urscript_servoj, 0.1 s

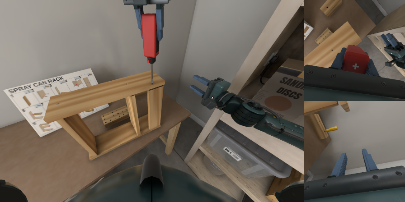R joints 30 71 -41 132 -11 -24 -9, 496 -189 333, 87 49 0, -1 0 100, 40. L joints 131 11 -92 71 -64 95 -140, 472 0 515, 26 -11 -96, -38 -93 1, 42. Torso joints 414. Base. Head 0 42. Camera 110 0 569, 74 0 -67, 0 -100 0
servoj([0.5205, 1.2401, -0.7238, 2.3058, -0.1941, -0.4117, -0.1503]) # right
rq_move(163) # right
servoj([2.2794, 0.1983, -1.6040, 1.2310, -1.1195, 1.6651, -2.4414]) # left
rq_move(158) # left
set_torso([0.414])
set_base([0.000, 0.000, 0.0000])
set_head([-0.0009, 0.7346])

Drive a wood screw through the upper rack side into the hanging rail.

servoj([0.5309, 1.2372, -0.7311, 2.2994, -0.1843, -0.4097, -0.1570]) # right
servoj([2.2554, 0.1978, -1.6161, 1.2456, -1.1249, 1.6511, -2.4511]) # left
rq_move(181) # left
set_torso([0.413])
set_base([0.000, 0.000, 0.0001])
